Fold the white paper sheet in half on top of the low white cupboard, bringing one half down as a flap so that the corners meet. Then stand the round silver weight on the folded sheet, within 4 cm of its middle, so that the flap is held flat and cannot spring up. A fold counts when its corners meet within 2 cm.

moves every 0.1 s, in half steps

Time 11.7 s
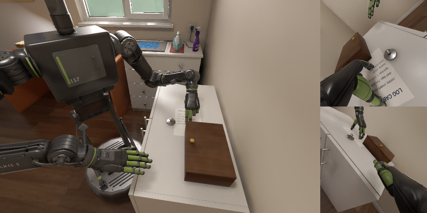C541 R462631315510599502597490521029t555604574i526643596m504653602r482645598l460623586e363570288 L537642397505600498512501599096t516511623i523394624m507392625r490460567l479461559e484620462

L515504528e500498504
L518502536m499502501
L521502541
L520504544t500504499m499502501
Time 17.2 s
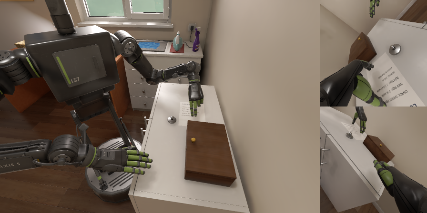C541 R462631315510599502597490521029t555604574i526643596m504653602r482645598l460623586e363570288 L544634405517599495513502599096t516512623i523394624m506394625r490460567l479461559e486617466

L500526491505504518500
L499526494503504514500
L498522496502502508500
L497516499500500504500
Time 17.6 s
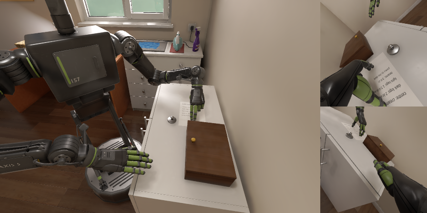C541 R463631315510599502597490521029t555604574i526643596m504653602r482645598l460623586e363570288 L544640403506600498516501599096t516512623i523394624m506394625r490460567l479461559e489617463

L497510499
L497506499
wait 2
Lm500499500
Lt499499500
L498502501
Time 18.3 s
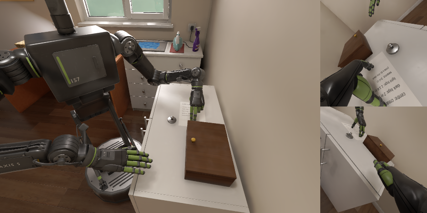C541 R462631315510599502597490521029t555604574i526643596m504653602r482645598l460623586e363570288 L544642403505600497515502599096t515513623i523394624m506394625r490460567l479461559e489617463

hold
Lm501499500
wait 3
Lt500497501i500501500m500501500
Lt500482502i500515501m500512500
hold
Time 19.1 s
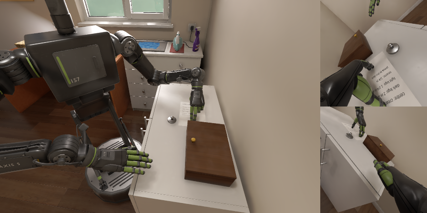C541 R462631315510599502597490521029t555604574i526643596m504653602r482645598l460623586e363570288 L544642403505600497515502599096t515510623i523399625m507396625r490460567l479461559e489617463

Li501513500m500513500
Lt501487500m500512500
Lt501494500i500506500m500510500
Lt501492500i500506500m500505500
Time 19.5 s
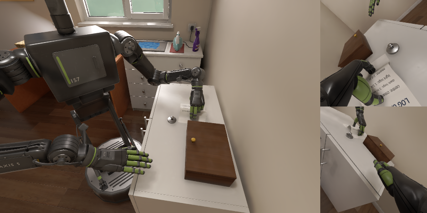C541 R462631315510599502597490521029t555604574i526643596m504653602r482645598l460623586e363570288 L544641403505600498515501599070t514497624i524411625m507413625r490460567l479461559e489617463

Lt501495500i500503500
Lt501490501i500504501m500502500r500500498l500499499
Lt501486501i500505501m500504500r500500497l501500497
Lr500500497l501500497
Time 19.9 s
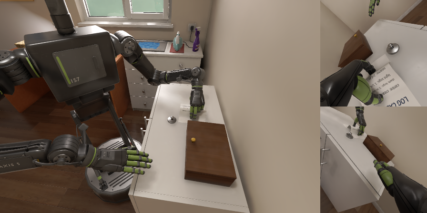C541 R462631315510599502597490521029t555604574i526643596m504653602r482645598l460623586e363570288 L544641403505600498515501599066t514495624i524414625m507415625r490460566l479461559e489617463

Li500505500r500500497l501499497
Lt502490499i500504499m500502499r500500497l501500497
Lt502490499i500504499m500503499r500500497l500500498
Lt501492500i500503500m500503500r500500497l500500498
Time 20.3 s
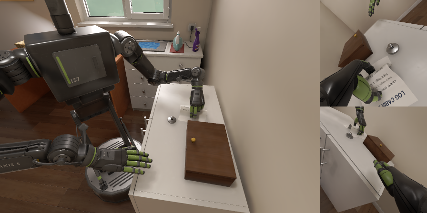C541 R462631315510599502597490521029t555604574i526643596m504653602r482645598l460623586e363570288 L544641403505600498515501599052t514487624i524420625m507420624r490460561l479461555e489617463

Lt501495500i500502500
Li500502500r500499499l500499499
Lt501495500i500503500m500502500r500498500l500499501
L497504499t501490499i500505500m500504500r500498500l500499500
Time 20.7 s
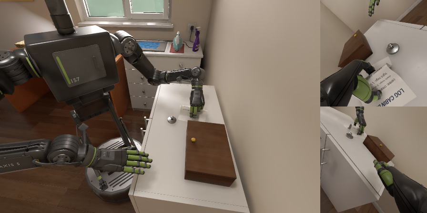C541 R462631315510599502597490521029t555604574i526643596m504653602r482645598l460623586e363570288 L544641403505600498515501599048t515485624i524423625m507422625r490459560l479460554e489617463

L498500501t501488499i499506500m500505500r500499498l500499499
L498496501t501488498i499505499m500505499l500499498
L498492501t501491498i500506499m500505499r499499497
L496488500t500493499i500505499m500505499l500500499
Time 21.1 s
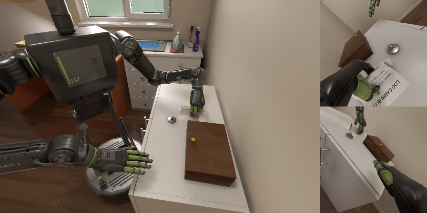C541 R463631315510599502597490521029t555604574i526643596m504653602r482645598l460623586e363570288 L544640403505600498515501599028t516472622i523430624m506429624r490458557l478458552e489617463

L496486500i500504500m500504500l500500499
L498484501t500496500i500503500m500504500
L498484501t500497500i500503500m500504500
L498482501t500496500i500504500m500504500
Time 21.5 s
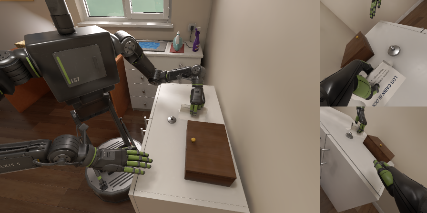C541 R462631315510599502597490521029t555604574i526643596m504653602r482645598l460623586e363570288 L544638403505600498515502599019t516467622i523434624m506434624r490457556l478459551e490616463

L498482501i500504500m500503500
L497482499t500496500i500504500m500503500
L497482499t500496499i500504499m500504499
L498482501t500496499
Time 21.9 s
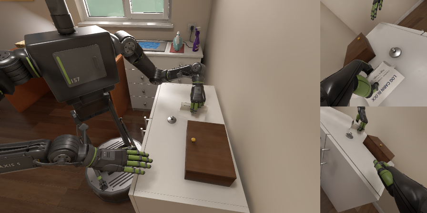C541 R462631315510599502597490521029t555604574i526643596m504653602r482645598l460623586e363570288 L544634403505600498515501599009t516463622i523439624m506438623r490457556l478459551e491615463

L498482501t500496499i500503500m500503500
L496484500
L496488500m500502500
L498490501t500498500i500502500m500503500
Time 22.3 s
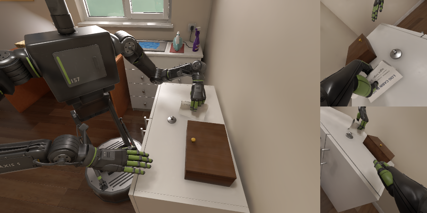C541 R462631315510599502597490521029t555604574i526643596m504653602r482645598l460623586e363570288 L544632403505600498515501599004t516460621i523441624m506441624r490457556l478459551e492615464

L498490501t500498500i500503500
L498490501t500498500
L498486501t500497499i500503499m500502499
L498480501m500503499
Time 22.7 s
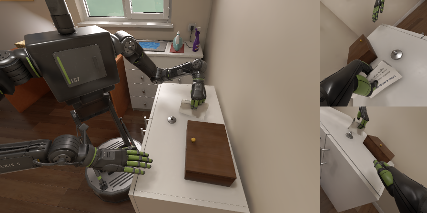C541 R462631315510599502597490521029t555604574i526643596m504653602r482645598l460623586e363570288 L544630403505600498515501599000t516458621i523444624m507443623r490457556l478459551e493614464

L497474499e514486509
L497472499t500498500e516480514
L496472502e514480515
L496476502i499502500
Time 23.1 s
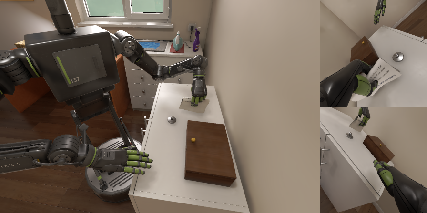C541 R462631315510599502597490521029t555604574i526643596m504653602r482645598l460623586e363570288 L544624403505600498515501599000t516457622i524444624m507444623r490457556l478459551e496611466

L497482499t500497499
L497488499i499503500
Lm499502500
hold
Lt500496499i500503499
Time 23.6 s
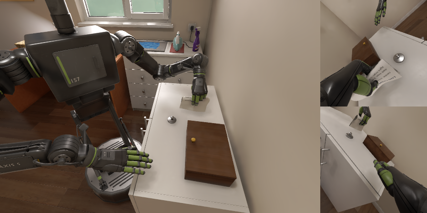C541 R462631315510599502597490521029t555604574i526643596m504653602r482645598l460623586e363570288 L544623403505600498515501599000t516458622i523445625m506445623r490457556l478459551e497610466

hold
L497494499
L495484498498500501500m500502499
L493468495496500500500t500495499e509490504
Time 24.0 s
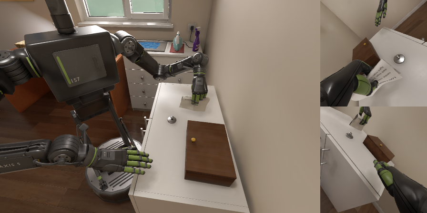C541 R463631315510599502597490521029t555604574i526643596m504653602r482645598l460623586e363570288 L544621403504600497515503599000t516458622i523445625m506445624r490457556l478459551e498610466

L488448490491500500500e516476519
L482434482488500502500e520476512
L475430473485500501500t500495498i499504499m500503499
L468438460483500502500
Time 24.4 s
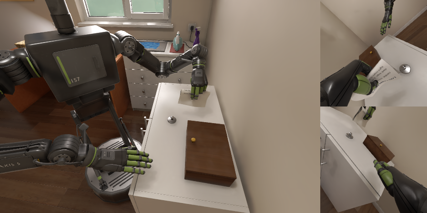C541 R462631315510599502597490521029t555604574i526643596m504653602r482645598l460623586e363570288 L540607397504599487515512598000t516457622i523444625m506445624r490457556l478459551e501606468

L459458447481500503500
L449478436481500503500
L443492428483500502500i500504498
L441498425483498502500
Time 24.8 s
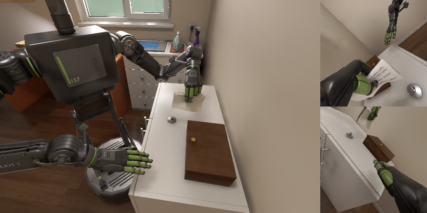C541 R462631315510599502597490521029t555604574i526643596m504653602r482645598l460623586e363570288 L529603383502597475515525596000t516457622i523445625m506446624r490457556l478459551e500610462

L440502423481498503500
L440502423481500503500i499504499
L440502423483500502500e474534455
L440502423483500502500e471536452
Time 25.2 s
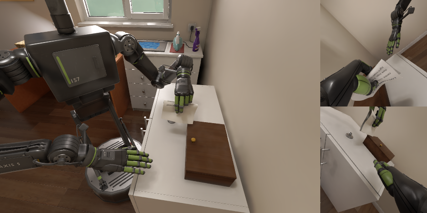C541 R462631315510599502597490521029t555604574i526643596m504653602r482645598l460623586e363570288 L518604367500593464514536592000t516457622i523445625m506446624r490457556l478459551e496617454

L441502425481500503500e469534453
L443506428481498503500e462534457
L446516435483498502500e451532462
R499498503 L455532444483500502500
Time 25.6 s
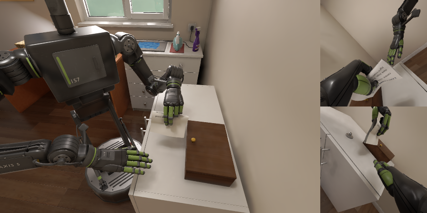C541 R462631315510599502597490521029t555604574i526643596m504653602r482645598l460623586e363570288 L505607349499587451512549587000t516457622i523445625m506446624r490457556l478459551e487624445

R503502510 L466552459483500502500
R511508521 L475568473483498502500
R519516537 L483574484483498502500
R526522550 L490572494488500502500e441508521
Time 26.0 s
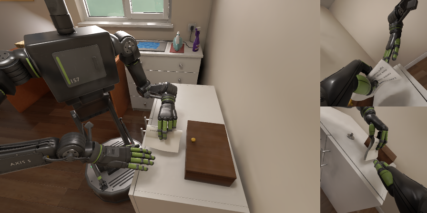C541 R465634321510599502597490521029t555604574i526643596m504653602r482645598l460623586e366572288 L500621343497581441510559580000t516457622i523445625m506446624r490457556l478459551e472629447

R530526559 L495564503492500502500e457504518
R530530559 L497554508496500500500
R524534555 L499544516497500499500
R518532547e532530515 L501532520
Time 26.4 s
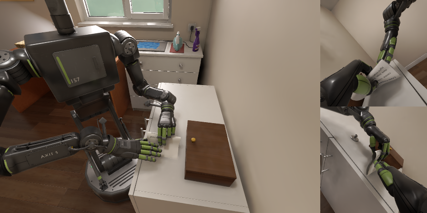C541 R472641333510599502597490521029t555604574i526643596m504653602r482645598l460623586e376581291 L500633345497579438510561578000t516457622i523445625m506446624r490457556l478459551e465629451

R509534536e521526514 L501524520
R504534525e512528514 L501518515
R499534516 L497510511t500495499
R498532510i502500501 L496502506t500494498
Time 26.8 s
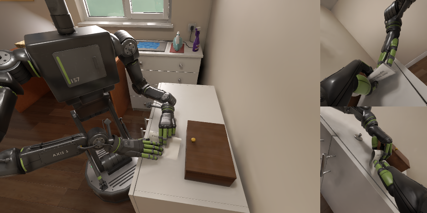C541 R473647337511599502597489521030t555604574i525645594m504653602r482645598l460623586e378587294 L501637348498579439510561579000t515459623i523447624m506446624r490457556l478459551e463628455

R499530503i502499502
R498526501 Li500502499m500503499
R498518501i501496505 Lt501495498i500502499m500502499
R498510501 Lt501496499i500501500m500501500
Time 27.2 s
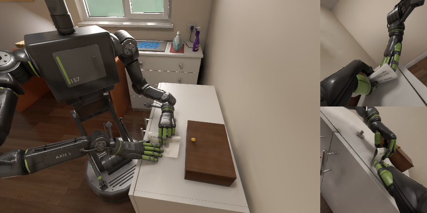C541 R473651338512599502597488521031t555604574i527645595m505655600r482645598l460623586e378590296 L500637348497579439510561578000t515459623i523447624m506447623r490457556l478459551e463628455

Ri500497504 L498496501
Ri500497503
Ri500497503m499496504 Lt501495498i500502499
Rm499496505 Lt501494498
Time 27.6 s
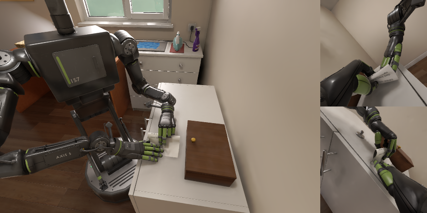C541 R473652338512599502597488521031t555604574i527644596m505656599r482645598l460623586e378590296 L500637348497579439510561578000t515459623i523447625m506447624r490457556l478459551e463628455

Ri501497503 Lt501496499i500501500
Rm499495506 L498494501t500506500i500492501m500492501r500500502l501501502
L499492503t500519502i500481502m501481502r500501504l500501503
Rm499495506 L501490511t500524501i500478500m500478501r500502505l501502507
Rm499494506 L501484524t500520501i500483500m500484501r500501504l500501504
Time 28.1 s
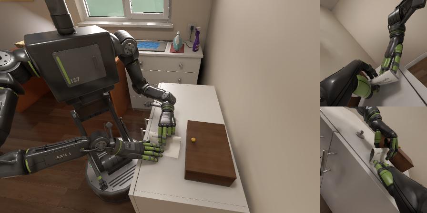C541 R473652338512599502597487521030t555604574i527642598m504655600r482645598l460623586e378590296 L500636349497579438510562578029t515475625i524431626m506430625r490459560l478460555e464628456

Ri501499501m499494507 L502476539t500510500m500492500
L505468549r500500502l500500502
Rm499493508 L509466547500498496500r500500502
L511464535502494490500r500500502
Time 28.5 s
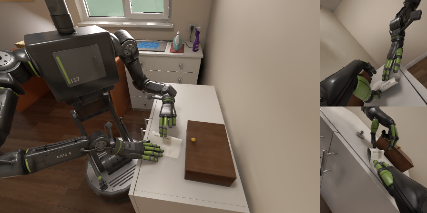C541 R473652338512599502597487521029t555604574i527642598m504655600r482645598l460623586e378590296 L502630359499579438511561578048t515485625i524422626m506422625r490459563l478461558e464625463

Ri500501500 L512464514501488484500r500500502l501500501
Rm500492508 L516470496501484479500
Ri500501499 L519476479502484481500
Rm500492509 L519486468502488486500r500501501e500516460
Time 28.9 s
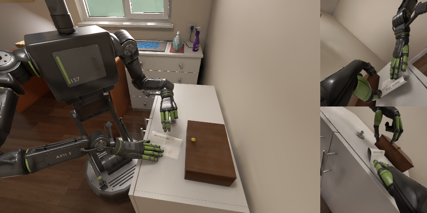C541 R473652338513599502597487521030t555604574i527643598m504654600r482645598l460623586e378590296 L506623359515578440510559580048t515485625i524422626m506422625r490459565l479461559e463625463

L517502460500494491500e506516454
Ri499500500m501492509 L516516460e510512463
Ri499500499 L512528476e506506481
Ri499500499 L507536492e497500499
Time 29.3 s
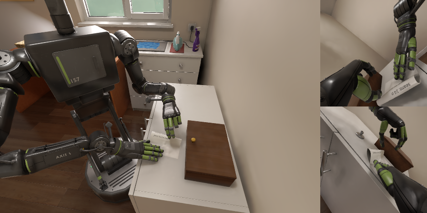C541 R473651338513599502597487521029t555604574i527642599m504654601r482645598l460623586e378590296 L510626351520578440511559580048t515485625i524422626m506422625r490460566l479461559e464628455

Ri499500498m501491509 L503540505e489498510
Ri499500498 L501540511
Ri499501497 L500536509
Ri499501496 L500528504
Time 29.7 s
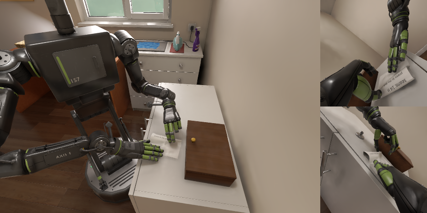C541 R473651338513599502597487521028t555604574i527641600m504653602r482645598l460623586e378590296 L510635353520578440511559580047t515484625i524422626m506422625r490460566l479461559e462627458

Ri500505491 L499518503
Ri500503494m501492508
Ri500501499 L500496500
Ri500500502 L497482499t501505500
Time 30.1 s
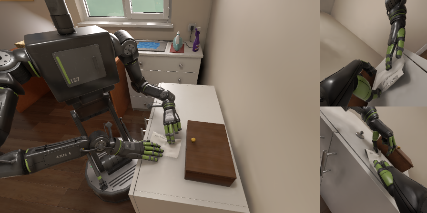C541 R473651338513599502597487521030t555604574i526645593m504654601r482645598l460623586e378590296 L510637353520578440511559580044t514481624i524422626m506422625r490460566l479461559e461627459

Ri500499502 L491466500t501505500
Ri500499502m501491509 L479462502t500502500
L459472503t500499500
L441484503
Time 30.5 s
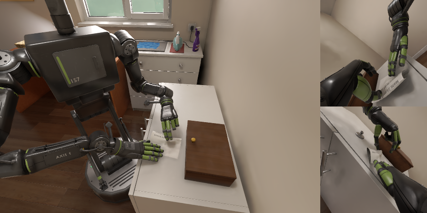C541 R473651338513599502597487521030t555604574i526644596m505654601r482645598l460623586e378590296 L506630353520578440511559580048t515485625i524422626m506422625r490460566l479461559e459627459

L430492504e459490526
Rm500491509 L433500505e461488529
L447512507e468488525
L467522506e491486530
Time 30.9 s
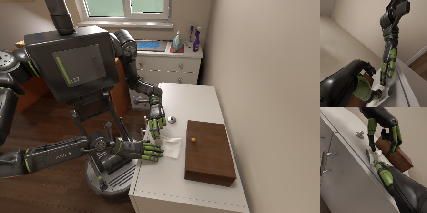C541 R473651338513599502597487521029t555604574i526643597m504654601r482645598l460623586e378590296 L492631355520578440510559580047t515484625i524422626m506422625r490460566l479461559e451625464

Rm501491510 L485530506e512484532
L496532505e515486524
L502524504
L501514502
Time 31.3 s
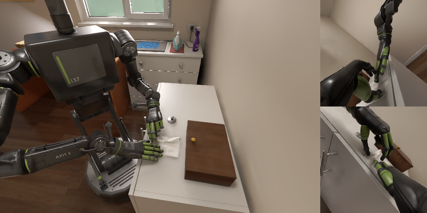C541 R473651338513599502597487521029t555604574i526643597m504654602r482645598l460623586e378590296 L490636356520578440510559580047t515484624i524422626m506422625r490460566l479461559e453622470

L500508500
hold
Lt501504501
hold
Lt501505501
Rm501490509 Lt502506500
R496504497 Lt501501500i500501500m500501500
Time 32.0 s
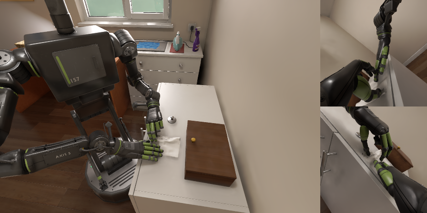C541 R473651338513599502597487521029t555604574i526643597m504653602r482645598l460623586e378590296 L490637356520578440511559580044t514481624i524422626m506422625r490460566l479461559e453622470

R496500497 Lt501496499i500503499m500503499r500500499
R496490497 Lt501491499i500505499m500505499r500500497l500500497
R494474496 Lt501490499i499506500m500506499l501500497
R487460496m500495505 L499496498502502499500t501492499i499505500r500500497
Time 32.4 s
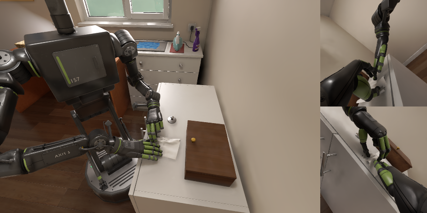C541 R473649338511599502597489521026t555604574i526643597m505646609r482645598l460623586e378588295 L491638356520578440510559580032t515474623i524427625m506427625r490460564l479461557e453622470

R477448494m500501499 L500488500504504498500t501493499i500505499m500505499r500500497l501499498
R461444489m500507493 L501476502507508496500t500508501i501499500m500499501r500500502l500500502
R443444482 L503462505517516494500t499510502r500500502l500501503
R431448479m500505495 L511452517525522492500
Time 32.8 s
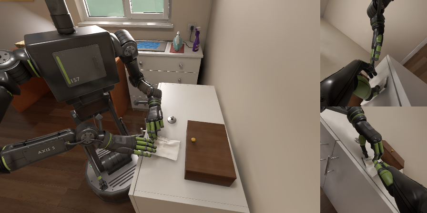C541 R465637335511599502597489521028t555604574i526643597m505650605r482645598l460623586e371581291 L491633356518581445518553583032t515475624i524429625m506428625r490460564l479461558e458623468

R425450478m500503497 L520448535529526490500r500500502l500500502
R428450479e423448490 L530454554530528489500e614462520
R434456482 L542466573532530488500e607442537
R445464485 L548478585532530488500e592428547
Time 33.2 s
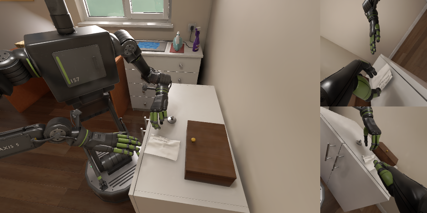C541 R449627331511599502597489521029t555604574i526643597m505653602r482645598l460623586e354571289 L497624368516591461539531587036t515479625i524428625m506427625r490460566l479461560e481615473

R463476490 L548490590532530488500e572426548
R478486493 L546496584530528489500e554432540
L541498571527526491500e541444528
R497498499 L531500556523522493500
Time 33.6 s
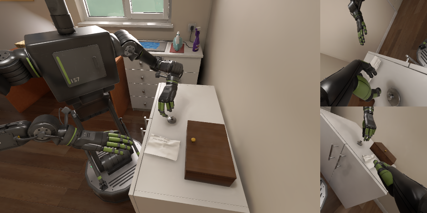C541 R444624329510599502597489521029t555604574i526643597m505653602r482645598l460623586e348568290 L507623386517596478559508581037t515479625i524428625m506427625r490460566l479461560e493601481

L519502537518514495500
L510502520510508497500
L504500507
hold
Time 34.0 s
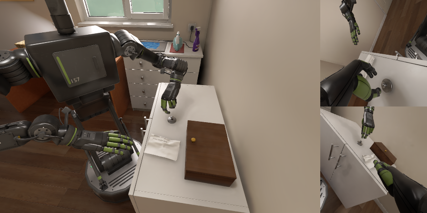C541 R444624329510599502597490521029t555604574i526643597m505653602r482645598l460623586e348568290 L511624392518597484565500576037t515479625i524428625m506427625r490460566l479461560e496597483

hold
hold
hold
R499498498 L500500500
R499500498
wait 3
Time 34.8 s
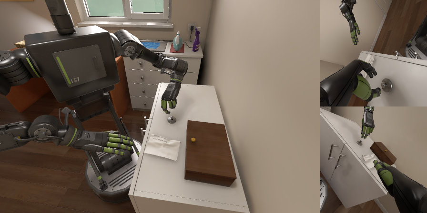C541 R444624329510599502597490521029t555604574i526643597m505653602r482645598l460623586e348568290 L511624392518597485565500576037t515479625i524428625m506427625r490460566l479461560e496597483

L499504498
L502512499
L504522498
L505530497
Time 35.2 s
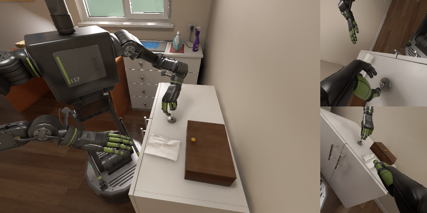C541 R444624329510599502597490521029t555604574i526643597m505653602r482645598l460623586e348568290 L512628392518597485565500576037t515479625i524428625m506427625r490460566l479461560e496597483

L507534496
L507534496
L505530497
L503524496
